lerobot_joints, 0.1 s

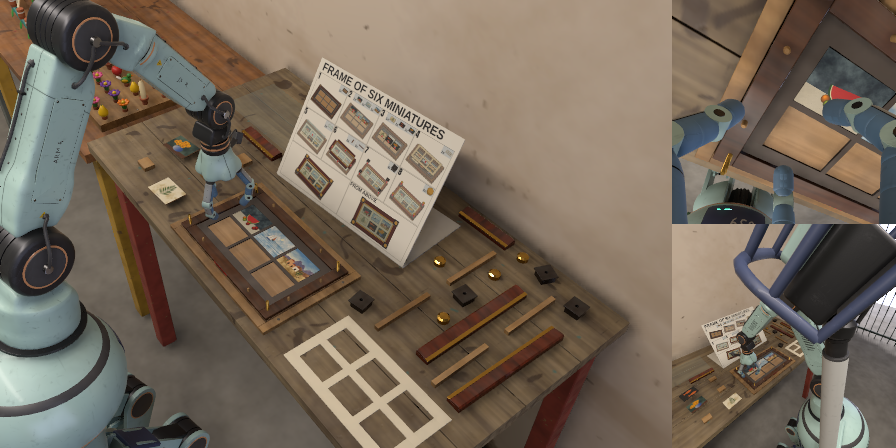R joints 2 15 119 0 36 101, 392 -18 61, 1 0 -100, -24 -97 0, 68, tips 0 -42 147, 36 21 147, -37 21 146. Torso joints 220. Base. Camera -368 -892 1075, 58 43 -69, 61 -80 1
{"j1.pos": 2.4, "j2.pos": 14.8, "j3.pos": 118.8, "j4.pos": 0.4, "j5.pos": 36.2, "j6.pos": 101.3, "grip.pos": 48, "thumb_x.pos": 0.0, "thumb_y.pos": -42.2, "thumb_z.pos": 146.9, "index_x.pos": 36.2, "index_y.pos": 20.6, "index_z.pos": 146.5, "middle_x.pos": -36.5, "middle_y.pos": 20.5, "middle_z.pos": 146.4, "t1.pos": 220.1, "forward.pos": 0.0, "left.pos": 0.0, "turn_left.pos": 0.0}

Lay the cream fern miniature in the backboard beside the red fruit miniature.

{"j1.pos": -5.0, "j2.pos": 14.2, "j3.pos": 119.2, "j4.pos": -1.0, "j5.pos": 36.6, "j6.pos": 109.2, "grip.pos": 48, "thumb_x.pos": 0.0, "thumb_y.pos": -42.3, "thumb_z.pos": 146.9, "index_x.pos": 36.8, "index_y.pos": 20.6, "index_z.pos": 146.6, "middle_x.pos": -36.1, "middle_y.pos": 20.5, "middle_z.pos": 146.4, "t1.pos": 220.1, "forward.pos": 0.0, "left.pos": -0.1, "turn_left.pos": 0.0}
